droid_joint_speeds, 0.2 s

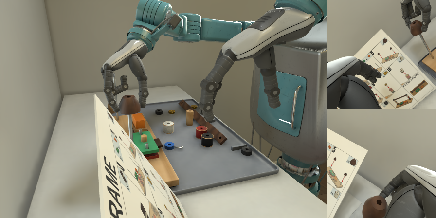R joints 108 -2 -82 55 74 -59 60, 652 129 213, -6 40 -92, 98 18 1, 26, tips 16 17 124, 15 72 126, 6 44 65. L joints 130 70 -93 119 82 -82 50, 502 306 257, 0 0 -100, -100 0 0, 96, tips 15 12 123, 21 -106 124, 4 -106 125. Torso joints 211. Base. Camera 709 595 384, -26 -89 -37, -96 28 -1

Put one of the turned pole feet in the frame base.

[-0.05, 0.02, -0.02, 0.04, -0.05, 0.04, 0.03, 0.89, 0.000, 0.000, 0.000, 0.000, 0.000, 0.000, 0.000, 0.000, 0.000, 0.00, 0.00, 0.00, 0.00, 0.00, 0.00, 0.00, 0.00, 0.000, 0.000, 0.000, 0.000, 0.000, 0.000, 0.000, 0.000, 0.000, 0.000, 0.000, 0.000, 0.00]
